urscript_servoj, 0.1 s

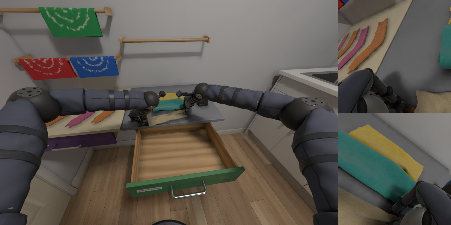R joints 96 28 -103 78 72 -51 52, 688 -104 821, -1 8 -100, 99 15 0, 0, tips 15 39 125, 24 50 125, 6 47 125, -10 41 60, -21 40 54. L joints 101 24 -109 92 68 -95 124, 593 150 815, 1 -1 -100, -58 -82 0, 0, tips 14 -40 124, 23 -48 125, 6 -50 125, -10 -42 60, -22 -40 55. Torso joints 533. Base. Head 0 39. Camera 136 0 1256, 78 0 -63, 0 -100 0
servoj([1.6720, 0.4950, -1.8007, 1.3535, 1.2558, -0.8943, 0.9081]) # right
rq_move(255) # right
set_thumb([0.015, 0.039, 0.125]) # right
set_index([0.024, 0.050, 0.125]) # right
set_middle([0.006, 0.047, 0.125]) # right
set_ring([-0.010, 0.041, 0.060]) # right
set_little([-0.021, 0.040, 0.054]) # right
servoj([1.7592, 0.4158, -1.9011, 1.6118, 1.1804, -1.6507, 2.1559]) # left
rq_move(255) # left
set_thumb([0.014, -0.040, 0.124]) # left
set_index([0.023, -0.048, 0.125]) # left
set_middle([0.006, -0.050, 0.125]) # left
set_ring([-0.010, -0.042, 0.060]) # left
set_little([-0.022, -0.040, 0.055]) # left
set_torso([0.533])
set_base([0.000, 0.000, 0.0000])
set_head([-0.0008, 0.6808])

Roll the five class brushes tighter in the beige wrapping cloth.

set_thumb([0.015, 0.045, 0.124]) # right
set_index([0.023, 0.045, 0.124]) # right
set_middle([0.006, 0.045, 0.124]) # right
servoj([1.7594, 0.4132, -1.9002, 1.6101, 1.1813, -1.6519, 2.1562]) # left
set_thumb([0.015, -0.045, 0.123]) # left
set_index([0.023, -0.049, 0.125]) # left
set_middle([0.006, -0.049, 0.124]) # left
set_little([-0.021, -0.040, 0.055]) # left
set_base([0.000, 0.000, -0.0002])
